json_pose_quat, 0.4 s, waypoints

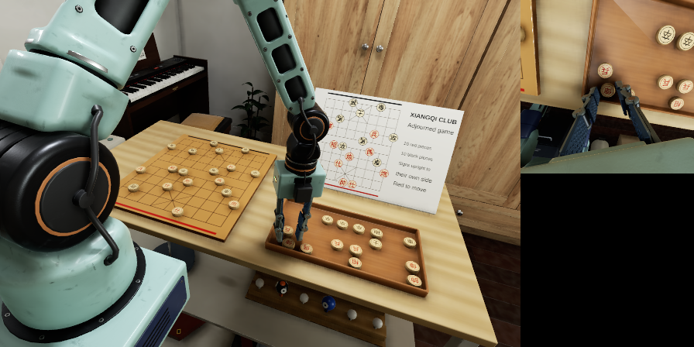R 383 -196 817, -1 0 -100, 44 -90 0, 35. Base. Camera -115 -260 1306, 80 23 -55, 32 -95 6
{"arm": {"position": [0.383, -0.196, 0.817], "rotation": [0.000, 0.974, 0.226, -0.003], "gripper": 0.035}, "base": [0.000, 0.000, 0.000]}

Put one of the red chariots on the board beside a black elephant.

{"arm": {"position": [0.384, -0.195, 0.800], "gripper": 0.000}}
